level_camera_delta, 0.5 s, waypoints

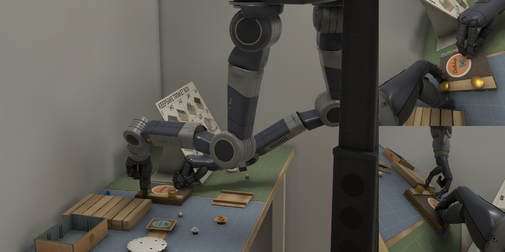R -43 652 1860, -64 75 -17, -73 -66 -18, 0, tips 15 50 121, 25 52 126, 7 54 127, -10 41 61, -22 40 56. L -147 637 1798, 0 100 0, 10 0 -99, 39, tips 13 -17 125, 24 -71 126, 6 -71 126, -10 -40 64, -22 -39 57. Base. Camera 678, -1 24 97, 100 2 0

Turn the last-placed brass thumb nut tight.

R501509502501500498500t500498501i498493498m499492496r500500500l500500500 L500496500501500500495t501496500i500500500m500500500r500500502l500500501 B499500500
